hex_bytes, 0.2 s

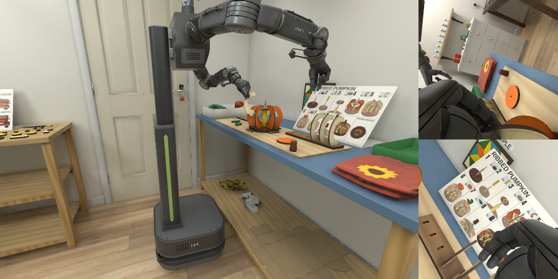R 436 26 834, 0 100 0, 75 0 66, 24, tips 13 21 104, 20 57 105, 5 57 105, -9 33 56, -18 33 50. L 216 80 1156, 48 87 -8, -15 17 97, 0, tips 12 -32 104, 19 -44 105, 5 -45 105, -9 -36 47, -18 -35 43. Base. Camera 1088, 0 28 96, 100 1 0

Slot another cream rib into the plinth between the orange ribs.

800800800800800800B348008008008008008008008008008008008008008008008267A093B73B834744FFF800800800800800800800800800800800800800800800800800800
